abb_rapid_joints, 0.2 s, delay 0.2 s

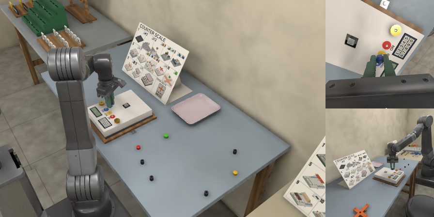R joints -58 25 89 0 66 119, 354 342 115, 0 -1 -100, -88 -48 0, 17. Torso joints 382. Base. Camera -113 -708 1050, 45 61 -65, 80 -60 -1
MoveAbsJ [-57.8,25.2,89.2,-0.3,65.7,119.0], vmax, fine, tool0;
g_MoveTo 16.5;
Set_torso [382.4];
Set_base [0.0,0.0,0.0];

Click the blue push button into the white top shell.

MoveAbsJ [-61.1,29.6,86.6,0.0,63.7,122.2], vmax, fine, tool0;
g_MoveTo 0.1;
Set_base [-0.2,0.2,0.0];
